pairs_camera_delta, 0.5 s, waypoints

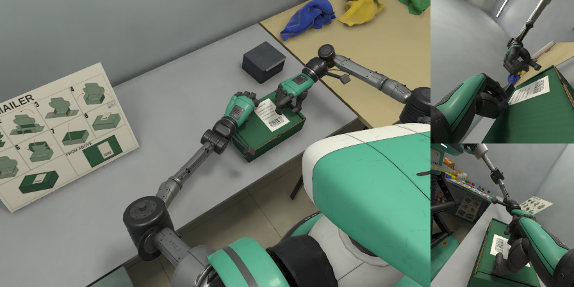R 229 -93 1097, -25 81 54, -80 14 -58, 29, tips 16 16 107, 16 78 108, 6 44 74, -10 41 66, -21 39 59. L 125 -119 1118, 36 -17 92, -41 85 32, 6, tips 14 -37 124, 21 -58 126, 4 -58 125, -12 -58 122, -28 -61 109. Base. Camera 1777, 2 -52 -85

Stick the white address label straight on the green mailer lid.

R: position x=+55 y=-46 z=-12 rotation rx=-0.1 ry=+0.1 rz=+0.0 grip=+1 thumb thumb_x=+0 thumb_y=+0 thumb_z=+0 index index_x=+0 index_y=+0 index_z=+0 middle middle_x=+0 middle_y=+0 middle_z=-1 ring ring_x=+0 ring_y=+0 ring_z=+0 little little_x=+0 little_y=+0 little_z=+0 | L: position x=+3 y=-3 z=-2 rotation rx=-7.5 ry=-3.7 rz=+4.2 grip=+21 thumb thumb_x=-7 thumb_y=+20 thumb_z=+2 ring ring_x=+0 ring_y=+0 ring_z=+0 | base forward=+0 left=+0 turn_left=+0.0
